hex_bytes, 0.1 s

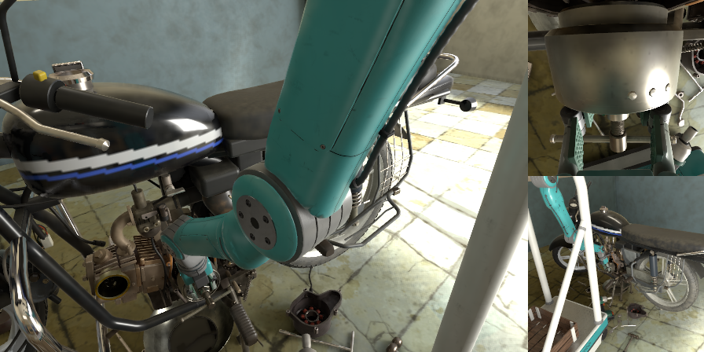R -198 662 585, -1 97 26, 87 -12 49, 41. Camera 1039, -3 49 87, 100 5 0

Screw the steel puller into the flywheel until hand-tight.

8008008067007F07C3936
